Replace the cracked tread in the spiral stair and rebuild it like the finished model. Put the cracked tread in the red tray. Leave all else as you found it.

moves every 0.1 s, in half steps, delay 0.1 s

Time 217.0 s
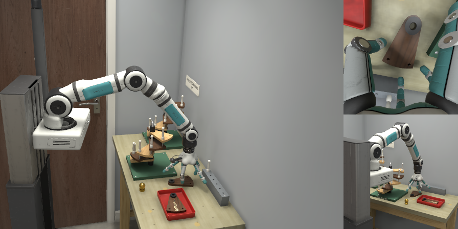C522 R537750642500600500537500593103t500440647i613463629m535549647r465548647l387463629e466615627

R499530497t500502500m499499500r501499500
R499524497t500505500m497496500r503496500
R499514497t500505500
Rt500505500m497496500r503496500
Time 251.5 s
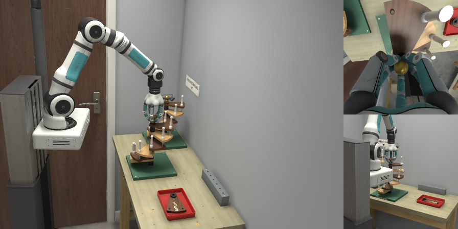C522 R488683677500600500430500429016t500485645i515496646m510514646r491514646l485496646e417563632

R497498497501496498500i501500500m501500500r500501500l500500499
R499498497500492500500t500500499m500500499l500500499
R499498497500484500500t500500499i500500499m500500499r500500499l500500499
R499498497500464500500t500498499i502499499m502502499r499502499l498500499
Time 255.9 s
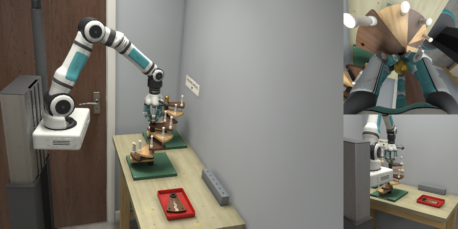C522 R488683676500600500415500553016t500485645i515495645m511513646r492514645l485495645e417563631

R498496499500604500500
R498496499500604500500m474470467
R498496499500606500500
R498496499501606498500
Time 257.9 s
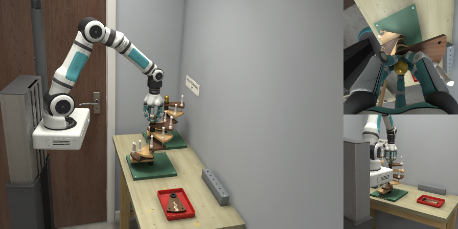C522 R488684677500600500535500406016t500485645i515495645m511513646r491513645l485495645e417563632

R500496496502606501500
R499496497500606500500
R499496497500606500500
R499496497501596498500m473471466r520467468
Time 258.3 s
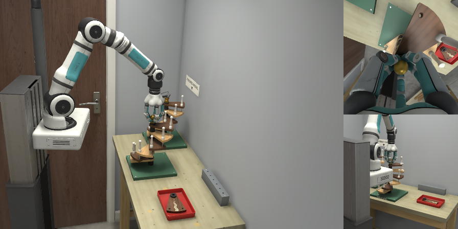C522 R488684677500600500458500409016t500485645i515495645m511513646r491514645l485495646e417563632

R499496497501558498500
hold
hold
Rt501525481i467513471m475471467r520469470l534514470
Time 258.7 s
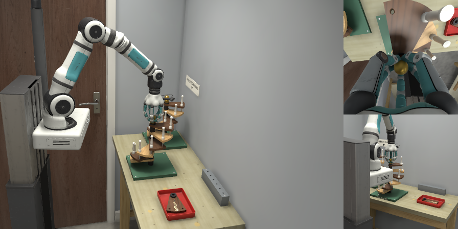C522 R488684677500600500430500429016t500485645i515495645m511513646r491514645l485495646e417563632

Rt500513492i482507488m485485487r510483488l518507488
R499496497500498500500t500499500i499500500m500499500r500499500l501500500
R499496497500496500500i501500500m500501500r499500500l499500500
R497498497501496498500
R497498497501492498500t500500499i500500499m500500499r500500499l500500499
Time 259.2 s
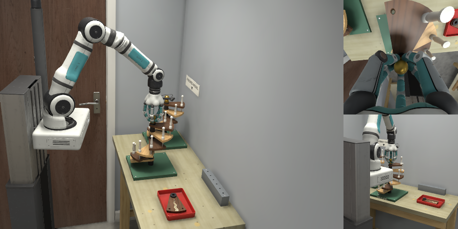C522 R489684676500600500431500428020t500483646i517495646m512515647r489515647l483494646e417563632

R497498497500484500500t500499499i501500499m501500499r500500499l500500499
R499498497500464500500t500495499i505498499m503504499r498504499l495499499
R499498497500444500500t500489500i510496500m506508500r495508500l490498500
R497498497500420500500t500488501i511496501m506509500r493511500l488497500
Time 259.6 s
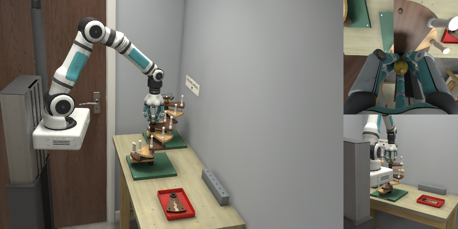C522 R489684676500600500452500413030t500477645i521493645m514518645r487519646l479493645e417563632

R496498498500402500500m504506501r495507501l492498501
R496498498500396500500t500497501r498503501
R499498497501394498500i501500501l499500501
R499498497501394498500r500499500
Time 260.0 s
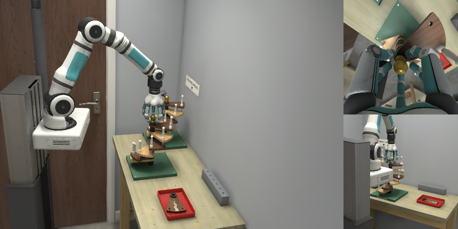C522 R488684677500600500524500403045t500469646i529491646m518524646r482525647l471491646e417563632

R497498497500394500500
R497498497500394500500
R499498497500392500500
R499498497500392500500
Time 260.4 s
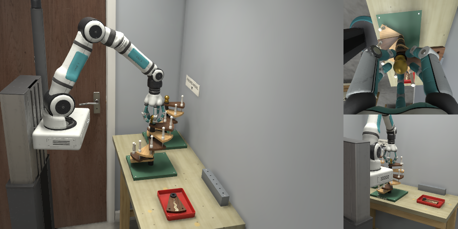C522 R488684676500600500586500449045t500470646i529491647m518524646r482525646l471491647e417563631

R498498499500394500500
R498498499500394500500
R497498497501394498500
R497498497501394498500
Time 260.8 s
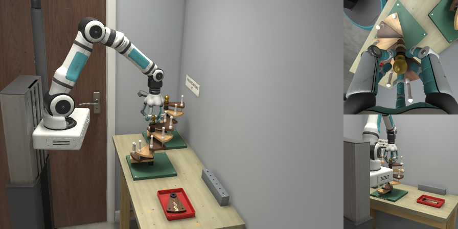C522 R488684677500600500597500525045t500470646i529491647m518524646r482525646l471491647e417563632

R497496497500394500500
R498496499498394499500
R499498497498394499500
R499498497500394500500t500502500i497501500m498499500r501498500l503501500
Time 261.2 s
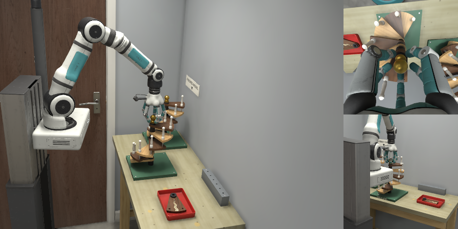C522 R488683676500600500551500586045t500470646i529491647m518524646r482525646l471491647e417563632

R499498497500394500500t500505500i495501500m497497500r503496500l505501500
R497498497500392500500i495501500l505502500
R496498498500392500500t500505500i496501500m497496500r503496500l505501500
R498498499501394498500t500505498i493503497m496494497r504494497l507502497
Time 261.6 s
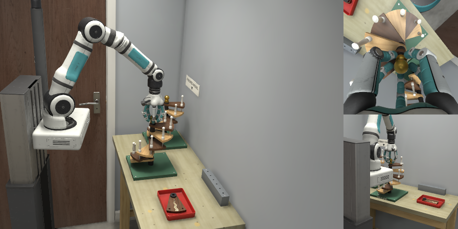C522 R488683676500600500474500597035t500475646i524492647m515521646r485521647l476492647e417563632

R499498497501394498500t500501500i499501500m500499500r501499500l502500500
R497498497500394500500t500502499i497501499m499498499r502498499l503501499
R497498497500394500500t500509496i487504493m492490494r508489494l513505493
R499498497500394500500t500500501i501499501m500500501r500500501l499500501
